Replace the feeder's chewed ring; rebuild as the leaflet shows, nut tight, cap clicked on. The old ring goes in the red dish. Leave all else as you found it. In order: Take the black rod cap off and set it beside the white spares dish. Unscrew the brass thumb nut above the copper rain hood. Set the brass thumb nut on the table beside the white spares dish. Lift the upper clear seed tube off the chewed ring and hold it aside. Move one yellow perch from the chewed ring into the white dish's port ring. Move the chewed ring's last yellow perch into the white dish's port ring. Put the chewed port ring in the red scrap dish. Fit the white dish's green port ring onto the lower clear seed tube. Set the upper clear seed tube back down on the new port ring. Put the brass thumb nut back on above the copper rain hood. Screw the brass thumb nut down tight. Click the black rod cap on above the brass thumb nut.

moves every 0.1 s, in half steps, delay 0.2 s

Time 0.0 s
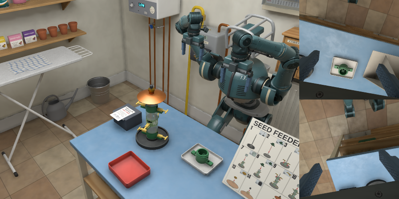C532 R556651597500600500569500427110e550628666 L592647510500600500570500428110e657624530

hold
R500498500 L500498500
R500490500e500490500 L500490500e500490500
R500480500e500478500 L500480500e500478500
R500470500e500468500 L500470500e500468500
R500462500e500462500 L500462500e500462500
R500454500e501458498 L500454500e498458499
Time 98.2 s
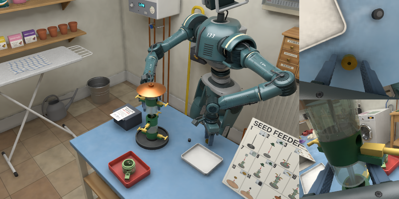C532 R500679505512518402401500488057e508661632 L569722500501600500487500599038e635634490

hold
hold
hold
L500498500499500502490
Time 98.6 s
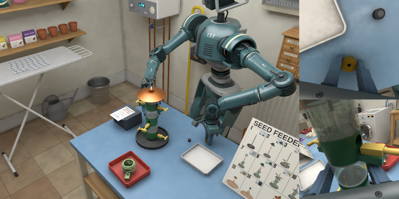C532 R500683505512518402401500488057e510663632 L569722500500600500487500599028e635634490

hold
L500500500500500500500
hold
hold
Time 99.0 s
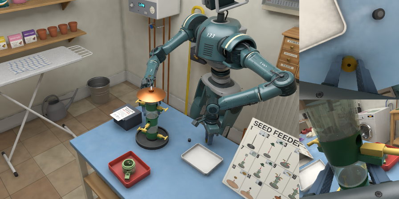C532 R500683505512518402401500488057e510663632 L569722500500600500487500599027e636634490

R500500500 L500478500500498500500
R499502502 L499452502500494500500
R499506502 L496422501500478500500
R499508502 L491400502500462500500
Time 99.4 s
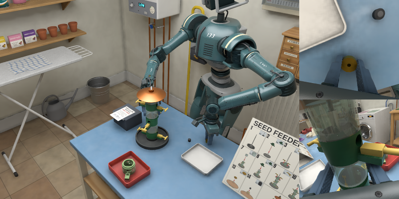C532 R500683505512518402401500488057e510663632 L569719500500600500485500599027e638633490

R500508500 L487388501500450500500
R500506500 L487384501501444498500
R500504500 L487382501501442498500
L487380503501442498500
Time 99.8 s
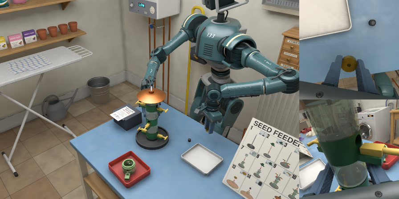C532 R500685505512518402401500488057e511664632 L567694500500600500452500588027e641631492

L485380502501440498500
L481382503501438498500
L472386505500436500500
L459390505498432499500e430476483
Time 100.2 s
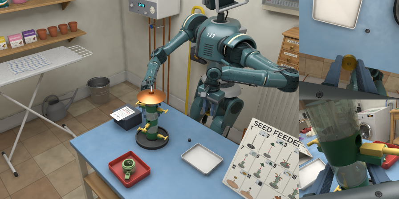C532 R500686505512518402401500488057e511664632 L565672500500600500423500563027e637630490

L438400508499426498500e412464482
L420414511501424498500
L403436515500424500500
L392458516500426500500e397450507
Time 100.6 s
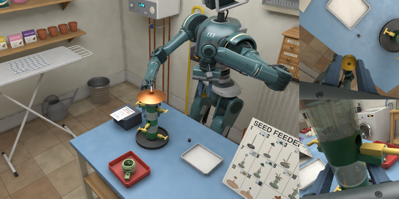C532 R500686505512518402401500488057e511664631 L554649502500600500401500517027e618623487

L386476516498432499500e400440518
L383488518498436501500e406444526
L381498517498438501500e406450534
L382500515498440501500e403460542
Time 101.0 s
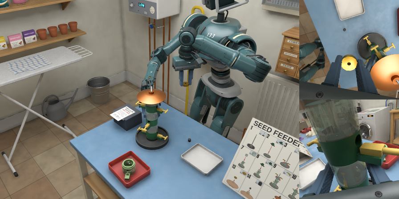C532 R500686505512518402401500488057e511664632 L531640506501600500406501466027e596612490

L386500514498444501500
L396504515499450502500
L420504511499462502500
L446504506499474502500
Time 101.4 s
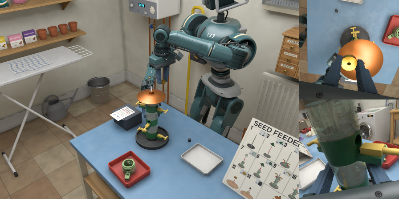C532 R500686505512518402401500488057e511664632 L507640510501600500429501430027e576605500

L475502501499486502500
L492502500
hold
hold
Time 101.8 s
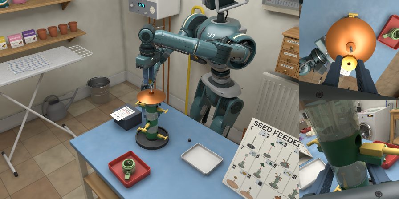C532 R500686505512518402401500488057e511664632 L497640511500600500442500419027e569605504

hold
hold
R500500500
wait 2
L505502495500490500500
L513506491500480500500
L515506490500478500500
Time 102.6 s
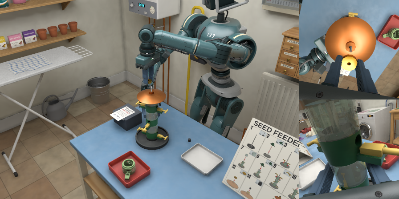C532 R500686505512518402401500488057e511664631 L497641511500600500444500417027e570605504

L513506491500482500500
L506506493500490500500
L503508497500496500500
L500510500
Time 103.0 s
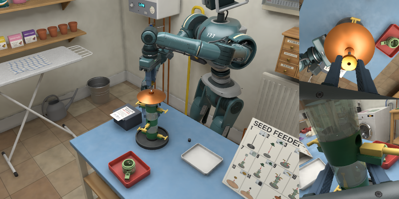C532 R500686505512518402401500488057e511664632 L500642509500600500455500411027e572606502

L500510500
L500510500
L500510500
hold
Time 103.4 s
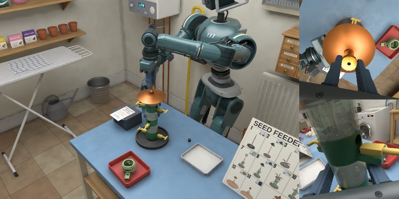C532 R500686505512518402401500488057e511664632 L500644509500600500455500410027e573607501

hold
hold
L499508502
L499516502
L500522500
